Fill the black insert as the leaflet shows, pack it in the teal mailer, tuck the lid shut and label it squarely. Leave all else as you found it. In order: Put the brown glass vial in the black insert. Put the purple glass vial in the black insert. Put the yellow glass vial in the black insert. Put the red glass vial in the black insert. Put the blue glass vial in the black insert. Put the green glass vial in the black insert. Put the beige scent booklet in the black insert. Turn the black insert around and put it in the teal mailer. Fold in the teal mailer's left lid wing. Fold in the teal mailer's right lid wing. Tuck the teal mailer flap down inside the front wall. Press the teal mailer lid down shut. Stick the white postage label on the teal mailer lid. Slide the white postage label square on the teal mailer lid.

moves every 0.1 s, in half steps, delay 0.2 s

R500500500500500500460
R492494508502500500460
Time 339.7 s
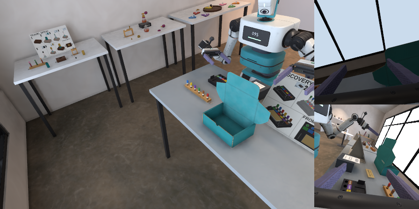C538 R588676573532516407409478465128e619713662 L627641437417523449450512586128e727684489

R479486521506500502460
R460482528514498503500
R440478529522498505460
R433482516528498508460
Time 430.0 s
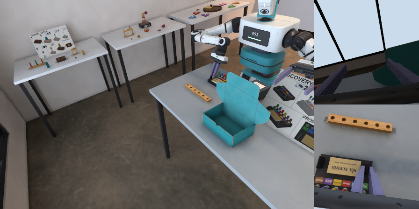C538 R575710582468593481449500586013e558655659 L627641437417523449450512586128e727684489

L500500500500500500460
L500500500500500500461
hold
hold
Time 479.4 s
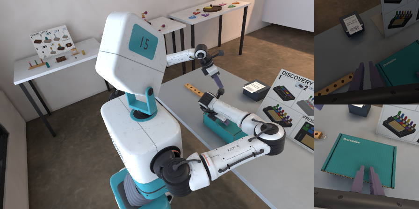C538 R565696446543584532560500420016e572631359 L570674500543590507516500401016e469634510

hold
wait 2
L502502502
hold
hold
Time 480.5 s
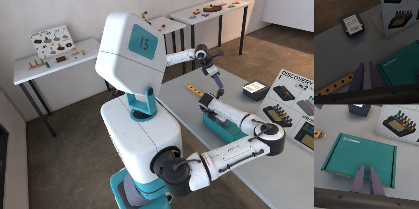C538 R564694446543584532560500420016e572628358 L570675501543590507516500401016e470634510

R494470498500500502500
hold
hold
R500500500
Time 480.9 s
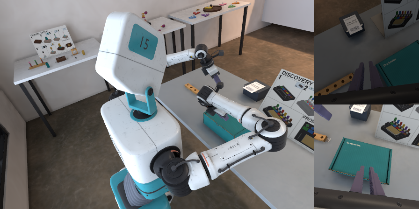C538 R563685444542585532560500420016e571624357 L570675501543590507516500401016e470634510

B501500499
B510500496
B525500490
B539499483
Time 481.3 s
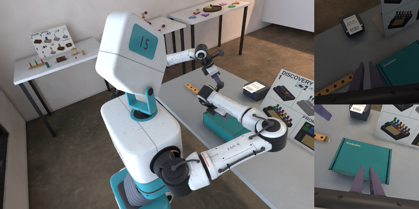C538 R564685444543585532560500420016e572624358 L571674501543590507515500401016e472634510

B545499480
B543499482
B532500487
B515500493
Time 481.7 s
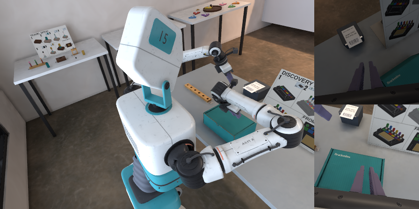C538 R584685448544585530555500417016e587624360 L594675503543590504510500400016e494634518

hold
hold
hold
hold
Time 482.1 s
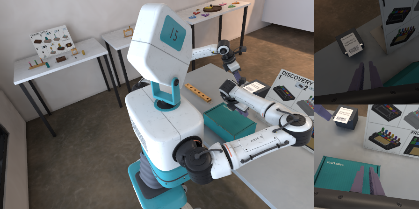C538 R587685448544585529554500416016e590624360 L598674503543590504509500400016e499634520

hold
hold
L502500504488496497510
L505500510474490493500
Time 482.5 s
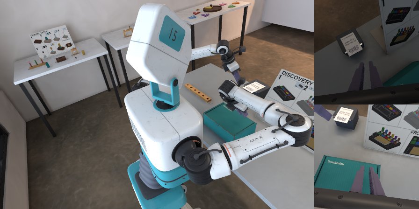C538 R587685448544585529554500416016e590624360 L599675503543590504509500400016e499634519

L507500516461484488500
L509500519449480485500
L511498521445478483500
L511496521445478483500
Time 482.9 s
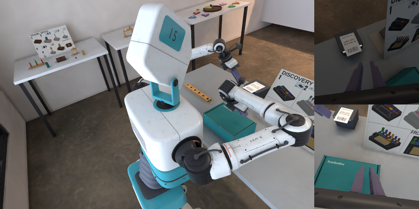C538 R588685448544585529554500416016e590624360 L600675506550586487517476404026e496637522

L511496523445478483500
L511494525445476483500
L513494525445476483500
L513492525445478483500
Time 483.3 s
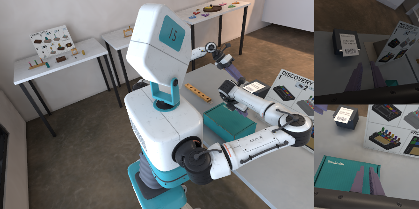C538 R588685448544585529554500416016e590624360 L602674511564568464526437427026e488646524

L510492529445478483500
L510492529445478483500
L510492529445478483500
L510492531447478483500
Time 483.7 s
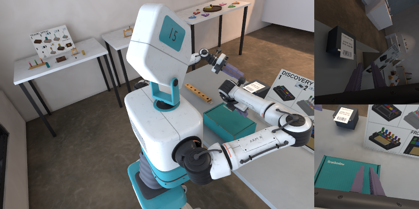C538 R588685448544585529554500416016e590624360 L605672517579540453526410465026e482656525

L508494527457482485500
L507496518471488490500
L504498508484494495500
hold
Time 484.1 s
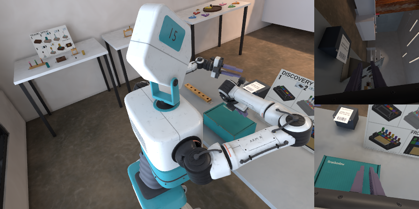C538 R588685448544585529554500416016e590624360 L607670523589512456516402506026e478667522

hold
hold
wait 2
L498498498
hold
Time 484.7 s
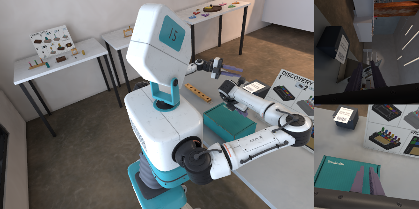C538 R588685448544585529554500416016e590624360 L607670524589511457516402508026e478668522

hold
hold
L500518500
L500538500
L502562500
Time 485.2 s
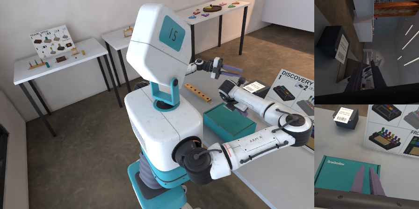C538 R588685448544585529554500416016e590624360 L607670523589511457516402508026e478668522

L504578500
L504584498
L504580498
L516566493
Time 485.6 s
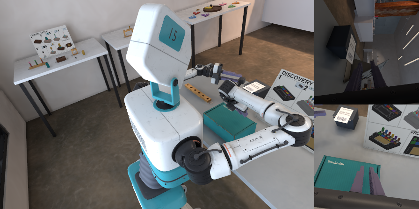C538 R588685448544585529554500416016e590624360 L607685523589511456516402508026e481675518

L529546486
L537524482
L537510482
L531504486
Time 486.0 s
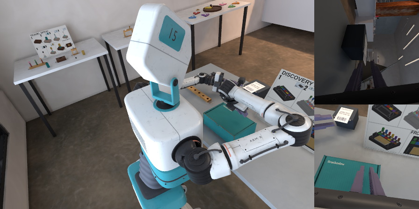C538 R588685448544585529554500416016e590624360 L611697522589510456515402508026e486678514

L523504491
L512500495
hold
hold
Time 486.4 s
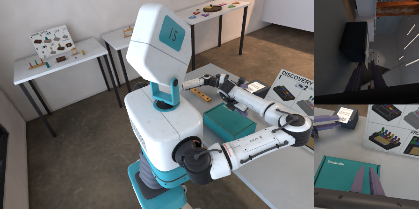C538 R588685448544585529554500416016e590624360 L618699518589511456516402508026e493678511

hold
L500500500500500500474
hold
hold
hold
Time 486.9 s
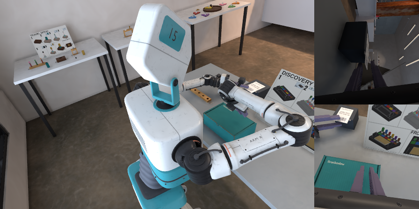C538 R588685448544585529554500416016e590624360 L618699518589511457516402508026e493678511

hold
hold
hold
L496504498
L490496495
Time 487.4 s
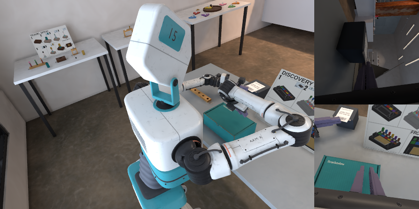C538 R588685448544585529554500416016e590624360 L618697518590510457515401508000e493678511

L484486493
L478472495
L476458501
L471450508
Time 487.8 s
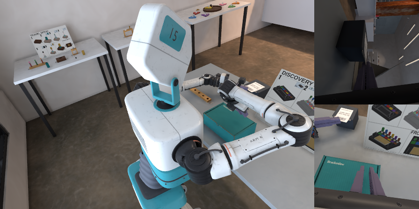C538 R588685448544585529554500416016e590624360 L616695517589511457515402508000e488678513

L469442512
L471440512
L477450511
L486466507
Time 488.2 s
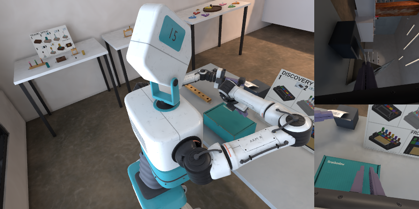C538 R588685448544585529554500416016e590624360 L609684519590511457516402508000e479673519

L492484504
hold
hold
hold
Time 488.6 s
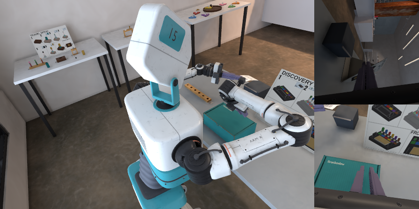C538 R588685448544585529554500416016e590624360 L606677520589511457516402508000e477671521

B497500505
B489500520
L498498502 B481499536
R494498502 L494496504 B476499545
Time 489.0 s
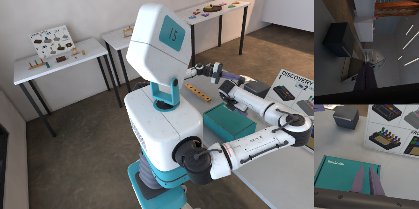C538 R586685449544585530555501417016e589624362 L604678521590511458516402508000e472672520

B478499542
B485500529
L504502498
R506502498 L506502496500500500500
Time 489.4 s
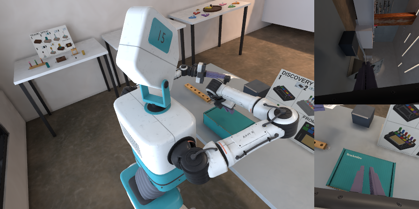C538 R569685457540585535565500424016e584624372 L578677532595511469514402510000e449671514

hold
hold
hold
L500500502
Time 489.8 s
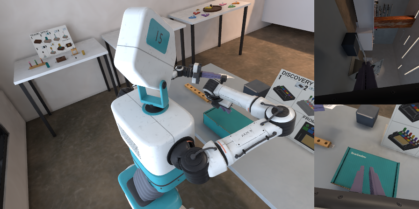C538 R569685458540585535566500425016e584624371 L578677532595511470514402510000e449672514

R500500500
hold
hold
hold
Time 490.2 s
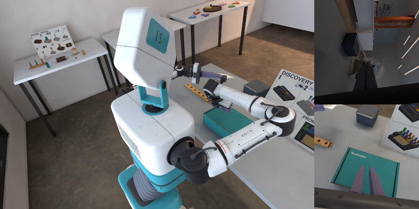C538 R569685458540585535566500425016e584624371 L577677532595511470514402510000e449672514

R502480506500496500500 L495500478
R503458512500490500500 L491498453500502502500
R503434516500484500500 L484498427498502502500
R505418520498480500500 L483496407498502502500
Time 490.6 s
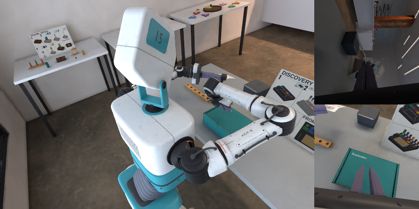C538 R569681459538585537569500427016e584622371 L576677527595511470515402510000e446672514

R507412522498476500500 L482498399498502504500
R509414521498472502500 L480496399498504504500
R509422515500470502500 L480496397498504502500
R510434509500470500500 L482496397498504502500
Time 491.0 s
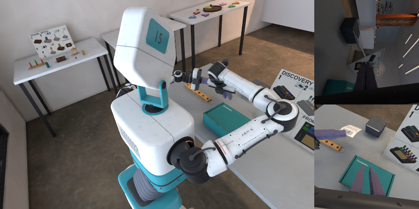C538 R570664463532585541579500439016e583617369 L573677509594513469517402511000e437670514

R512456501498470500500 L482496399498504504500
R510480493498470500500 L482496403498504504500
R509502486500476500500 L486498423
R507518484500484500500 L491498445
